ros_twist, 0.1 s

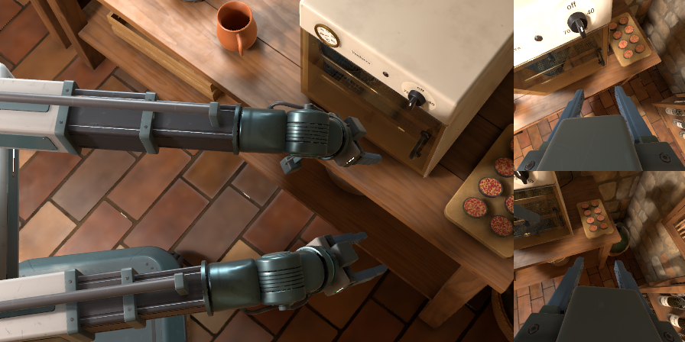R 728 -96 384, 61 25 -75, 38 -92 0, 50. L 754 103 357, 46 21 -86, 41 -91 0, 50. Camera 586 -371 1606, -2 34 -94, 99 -10 -6

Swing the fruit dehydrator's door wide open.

right_twist: {linear: {x: -0.011, y: -0.006, z: 0.028}, angular: {x: 0.09, y: -0.18, z: 0.05}}
right_gripper: {position: 0.050}
left_twist: {linear: {x: 0.058, y: -0.046, z: 0.013}, angular: {x: -0.02, y: -0.11, z: 0.13}}
left_gripper: {position: 0.050}
